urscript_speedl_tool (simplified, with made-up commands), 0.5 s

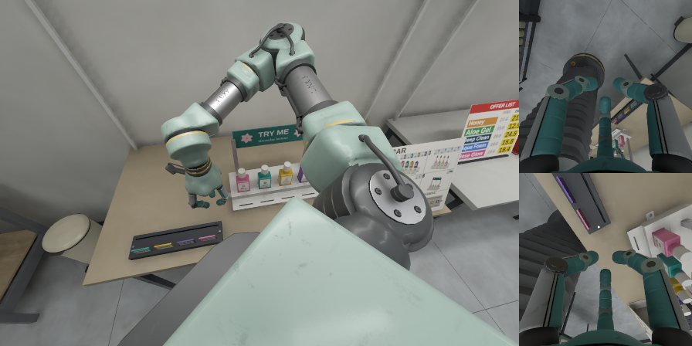R -138 475 274, 1 100 0, 72 -1 69, 24, tips 0 -20 146, 17 10 147, -17 10 147. L -534 296 -221, 1 100 0, -96 1 27, 26, tips 0 21 147, 18 -10 146, -18 -11 146. Base. Head -49 52. Camera 1513, 0 78 62, 100 0 0

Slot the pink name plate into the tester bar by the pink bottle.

right: speedl(in_tool([0.009, -0.104, 0.114, 0.02, 0.01, -1.18]), a=5)
right: rq_move(213)
right: set_thumb([0.000, 0.000, 0.000])
right: set_index([0.000, 0.000, 0.000])
right: set_middle([0.000, 0.000, 0.000])
left: speedl(in_tool([0.001, 0.001, 0.000, 0.00, 0.00, 0.00]), a=5)
left: rq_move(209)
left: set_thumb([0.000, 0.000, 0.000])
left: set_index([0.000, 0.000, 0.000])
left: set_middle([0.000, 0.000, 0.000])
set_base([0.000, 0.000, 0.000])
set_head([0.00, 0.00])
